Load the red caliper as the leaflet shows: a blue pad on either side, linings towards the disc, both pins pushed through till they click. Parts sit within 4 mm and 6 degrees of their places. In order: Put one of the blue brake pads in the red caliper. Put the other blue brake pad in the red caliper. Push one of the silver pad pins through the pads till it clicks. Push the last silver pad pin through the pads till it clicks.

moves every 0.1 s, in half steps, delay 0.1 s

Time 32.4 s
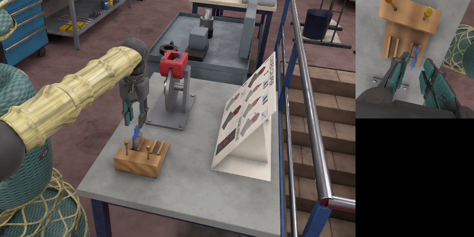C535 R473656469500600500403500525033e420600361

R500532500
R500528500
R500520500
Re505510497
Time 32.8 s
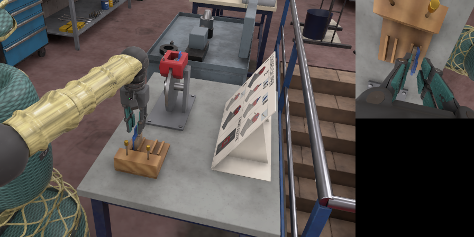C535 R473664469500600500403500524023e422602361

R500502500500500500477
hold
hold
hold
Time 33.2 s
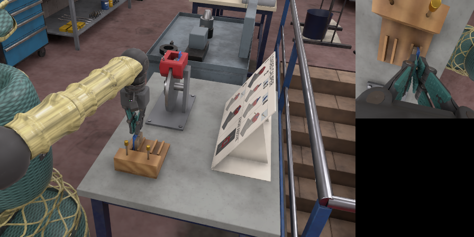C535 R473664469500600500403500524005e422603361

R500496502
R500480502
R500458502
R503428507e488476509
R505406513502500498500e490472518
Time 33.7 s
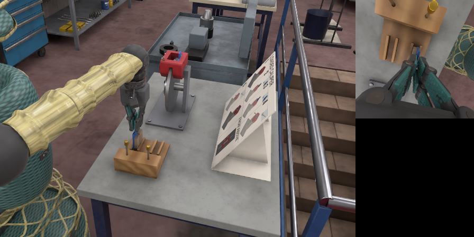C535 R473660469500600500403500524005e421601361

R512394529504500499500e495466532
R516392545504500499500e501464548
R524396557505500497500e507464557
R525398561507500497500e510466564
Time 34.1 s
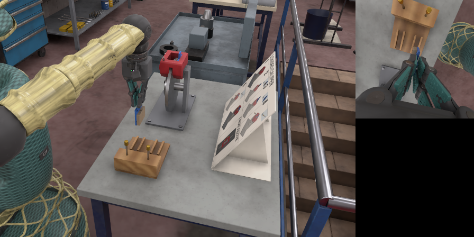C535 R476638475500600503403499524005e420594368

R526400564509500498500e511468566
R528402566507500497500e512470571
R529406570507500495500e513470577
R532414575507500495500e515474586
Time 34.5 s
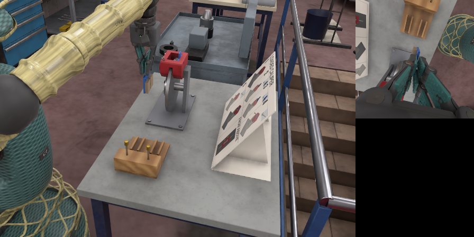C535 R482615489501600508403499524005e423587383

R536430586507500497500e521480595
R542446596507500497500e526486602
R546468603507500497500e527494605
R546486603507502497500e528504603
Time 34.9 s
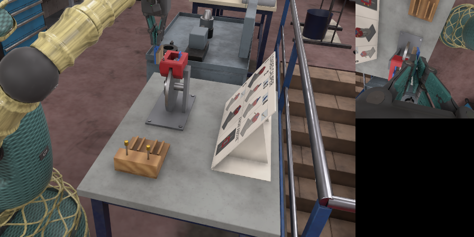C535 R490599508503599513403499524005e428582405

R541508589505502497500e526510584
R529524568503500497500e522514556
R518530537
R508528512
